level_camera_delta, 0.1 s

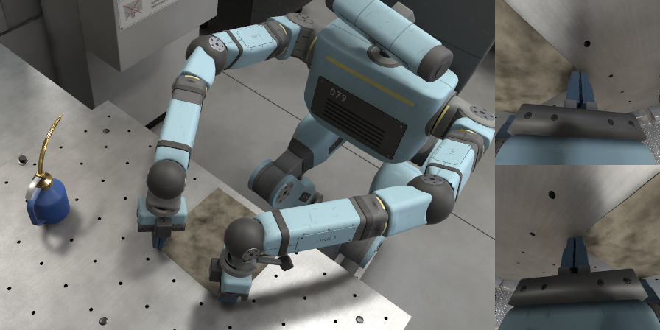R -96 965 607, -11 98 -14, 97 13 18, 1. L 57 966 484, -11 98 -14, 3 -13 -99, 2. Camera 1864, 8 76 65, 100 -10 0

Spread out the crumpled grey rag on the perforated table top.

R493502491499500501499 L492502491499500501498
